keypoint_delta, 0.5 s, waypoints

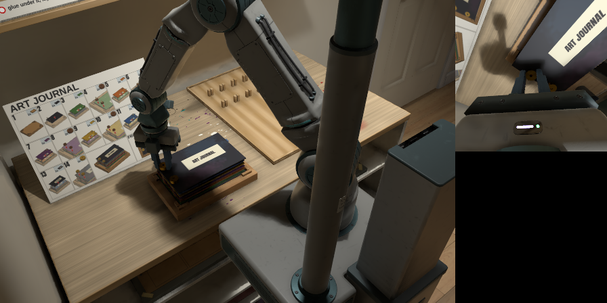R -221 758 820, 0 100 0, 97 0 -22, 22. Base. Camera 863, -4 66 75, 100 5 0

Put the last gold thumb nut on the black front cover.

R499502500539501510465500489 B500500500
